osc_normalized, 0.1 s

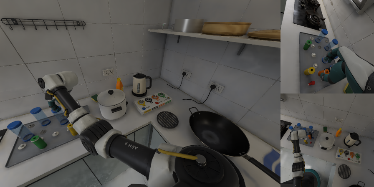R 680 -43 1043, -1 0 -100, 77 64 -1, 43, tips 15 18 124, 24 76 125, 6 76 125, -10 41 66, -21 39 60. Base. Head -45 34. Camera 74 -64 1465, 56 -59 -58, -71 -71 3

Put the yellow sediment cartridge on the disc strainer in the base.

[-0.001, 0.005, -0.150, 0.000, 0.000, 0.000, 0.11, 0.000, 0.000, 0.000, 0.000, 0.000, 0.000, 0.000, 0.000, 0.000, 0.000, 0.000, 0.000, 0.000, 0.000, 0.000, 0.000, 0.000, 0.000, 0.000, 0.000]
